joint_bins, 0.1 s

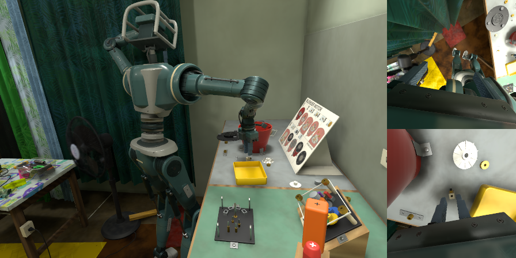R joints 70 87 -105 124 -113 62 65, 286 -372 52, 0 0 -100, -37 -93 -1, 24. L joints 6 131 41 114 -31 104 -133, 247 252 523, 0 0 -100, 0 -100 0, 110. Torso joints 470. Base. Camera -626 -987 541, 63 71 -30, 73 -68 -8

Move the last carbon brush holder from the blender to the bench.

134 131 136 133 136 139 112 55 128 128 128 128 128 128 128 255 128 128 128 128
